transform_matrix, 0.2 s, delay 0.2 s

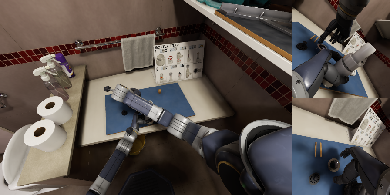R 566 -44 902, -1 0 -100, 82 -58 -1, 76, tips 15 1 124, 24 92 126, 7 92 125, -10 40 66, -21 39 60. L 452 -124 896, 25 -96 -14, -97 -25 0, 51, tips 16 -10 124, 24 -75 126, 6 -76 125, -10 -43 56, -22 -42 51. Base. Head -14 52. Camera 106 -18 1520, 59 -15 -79, -24 -97 0
right matrix: 0.579 0.816 -0.011 0.566 0.816 -0.579 -0.004 -0.044 -0.010 -0.007 -1.000 0.902; gripper: 0.076; thumb: 0.015 0.001 0.124; index: 0.024 0.092 0.126; middle: 0.007 0.092 0.125; ring: -0.010 0.040 0.066; little: -0.021 0.039 0.060
left matrix: 0.037 -0.967 0.250 0.452 -0.133 -0.253 -0.958 -0.124 0.990 0.002 -0.138 0.896; gripper: 0.051; thumb: 0.016 -0.010 0.124; index: 0.024 -0.075 0.126; middle: 0.006 -0.076 0.125; ring: -0.010 -0.043 0.056; little: -0.022 -0.042 0.051
base: 0.000 0.000 0.000
head: -0.246 0.908

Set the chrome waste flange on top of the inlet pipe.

right matrix: 0.647 0.763 -0.006 0.580 0.763 -0.647 0.000 -0.048 -0.003 -0.005 -1.000 0.882; middle: 0.006 0.092 0.125; ring: -0.010 0.040 0.065
left matrix: 0.038 -0.967 0.250 0.452 -0.134 -0.253 -0.958 -0.124 0.990 0.002 -0.139 0.896; gripper: 0.036; thumb: 0.018 -0.048 0.115; index: 0.022 -0.057 0.122; middle: 0.005 -0.057 0.117; ring: -0.010 -0.043 0.055
head: -0.243 0.908
